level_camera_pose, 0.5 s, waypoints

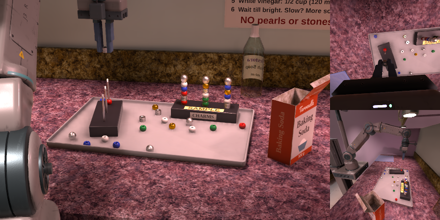R -152 309 1146, 0 100 0, 97 0 -24, 14. Base. Camera 494, 0 39 92, 100 1 0
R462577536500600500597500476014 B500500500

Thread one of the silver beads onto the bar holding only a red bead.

R462589537500600499597500476009
